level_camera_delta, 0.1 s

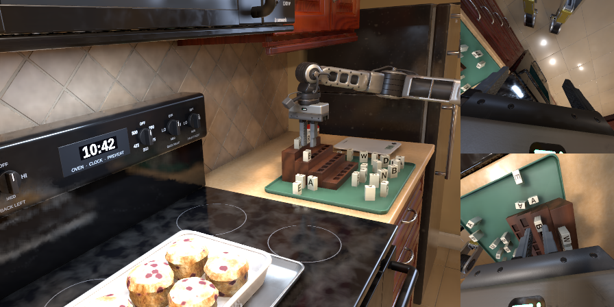R 220 333 1164, 0 100 0, -76 0 65, 21. L 547 194 785, 0 100 0, 25 0 -97, 110. Camera 470, -2 29 96, 100 6 0

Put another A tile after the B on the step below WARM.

R510494491500538500498 L500500500500500500500
